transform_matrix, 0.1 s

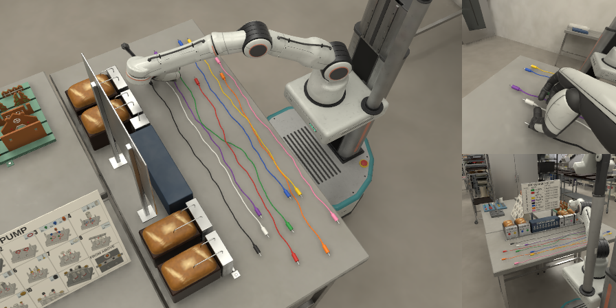R 613 -390 29, 3 -43 -90, -100 -8 0, 9, tips 24 45 154, 25 88 156, 9 62 105, -14 57 94, -30 56 84. Base. Camera 1070 840 1583, -29 -42 -86, -86 51 4
matrix: 0.074 -0.997 0.032 0.613 -0.899 -0.081 -0.430 -0.390 0.431 0.003 -0.902 0.029; gripper: 0.009; thumb: 0.024 0.045 0.154; index: 0.025 0.088 0.156; middle: 0.009 0.062 0.105; ring: -0.014 0.057 0.094; little: -0.030 0.056 0.084
base: 0.000 0.000 0.000

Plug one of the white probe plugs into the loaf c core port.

matrix: 0.074 -0.997 0.036 0.613 -0.900 -0.083 -0.428 -0.390 0.430 -0.001 -0.903 0.023; ring: -0.014 0.057 0.093; little: -0.030 0.055 0.085
